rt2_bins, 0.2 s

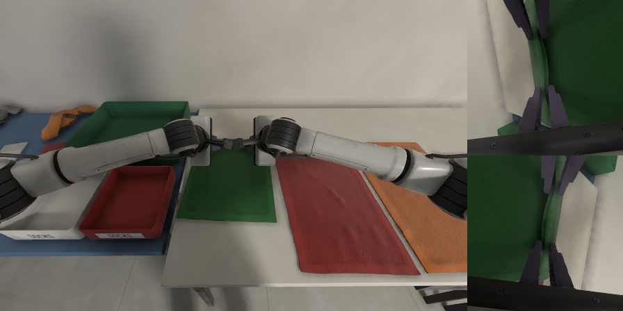R 623 -57 853, 68 17 -71, 72 0 69, 14. L 624 61 854, 68 -18 -71, -72 0 -70, 14. Base. Head 0 46. Camera 150 0 1286, 70 0 -72, 0 -100 0

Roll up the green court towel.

0 126 128 134 128 140 127 220 126 128 134 129 140 128 222 128 128 128 128 128
